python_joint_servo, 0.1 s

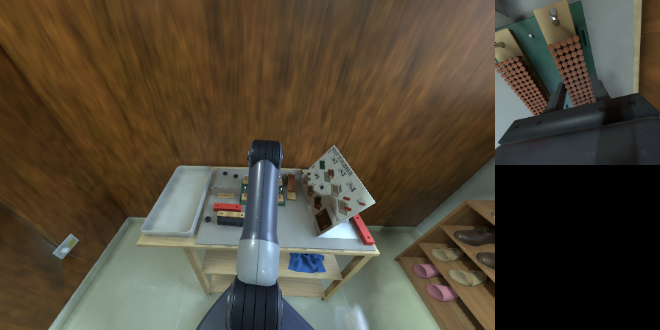R joints 54 61 53 1 55 86, 441 -519 898, 12 -15 -98, 63 -75 19, 47. Torso joints 527. Base. Camera 0 88 1566, 54 -58 -61, -73 -68 0
arm.servo_j([0.941, 1.071, 0.921, 0.013, 0.953, 1.500])
arm.gripper.move(0.047)
torso.move(0.527)
base.move(0.000, 0.000, 0.000)

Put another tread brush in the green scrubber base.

arm.servo_j([0.940, 1.112, 0.930, 0.012, 0.902, 1.501])
arm.gripper.move(0.038)
